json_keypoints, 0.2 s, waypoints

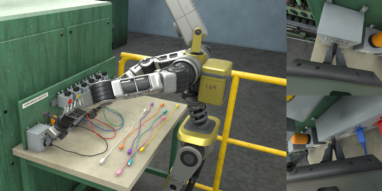R 591 137 43, 56 42 -72, 0 -86 -50, 13. L 591 354 45, 57 1 -82, 2 -100 0, 13. Base. Camera -261 1305 809, 35 -85 -38, -91 -40 6
{"right": {"points": [524.5, 86.9, 129.3, 591.4, 151.2, 51.5, 591.4, 122.9, 35.0]}, "left": {"points": [523.1, 352.4, 143.5, 591.4, 337.6, 44.6, 590.9, 370.1, 44.7]}, "base": [0.0, 0.0, 0.000]}

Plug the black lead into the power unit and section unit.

{"right": {"points": [536.0, 87.4, 127.2, 604.6, 146.3, 47.5, 604.7, 129.0, 37.4]}, "left": {"points": [534.4, 352.7, 141.7, 604.7, 343.8, 44.4, 604.5, 363.8, 44.4]}, "base": [0.3, 0.1, 0.000]}
